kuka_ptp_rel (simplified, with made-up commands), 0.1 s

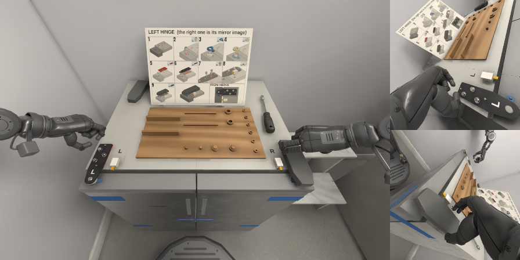R joints 81 89 -83 114 121 -49 -87, 414 -330 36, 41 3 -91, 1 100 4, 63, tips 15 8 124, 23 85 125, 6 85 125, -10 40 64, -22 39 57. L joints 82 87 -82 114 101 -44 -21, 437 334 43, 8 -7 -99, -74 66 -10, 6, tips 17 -32 107, 18 -63 108, 6 -43 74, -10 -40 66, -21 -39 60. Torso joints 224. Base. Head 0 43. Camera 126 0 468, 65 0 -76, 0 -100 0

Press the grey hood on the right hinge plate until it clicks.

R: PTP_REL {A1 0.17, A2 -2.33, A3 0.61, A4 -4.31, A5 3.61, A6 -5.23, A7 0.79}
R: GRIP(62.6)
